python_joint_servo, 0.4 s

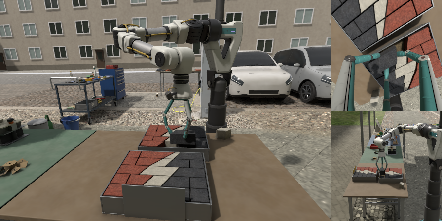R joints 55 82 -73 106 -100 74 18, 395 -414 109, 0 0 -100, -99 -11 0, 52, tips 0 -29 199, 33 18 199, -27 15 199. Torso joints 473. Base. Camera 1026 -657 404, -92 26 -28, 28 96 -2
arm.servo_j([0.968, 1.434, -1.273, 1.846, -1.740, 1.298, 0.316])
arm.gripper.move(0.052)
arm.move_thumb(0.000, -0.029, 0.199)
arm.move_index(0.033, 0.018, 0.199)
arm.move_middle(-0.027, 0.015, 0.199)
torso.move(0.473)
base.move(0.000, 0.000, 0.000)

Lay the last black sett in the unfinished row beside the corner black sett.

arm.servo_j([0.960, 1.438, -1.277, 1.847, -1.741, 1.286, 0.327])
arm.gripper.move(0.037)
arm.move_thumb(-0.001, 0.001, 0.189)
arm.move_index(0.006, -0.002, 0.190)
arm.move_middle(0.008, -0.014, 0.182)
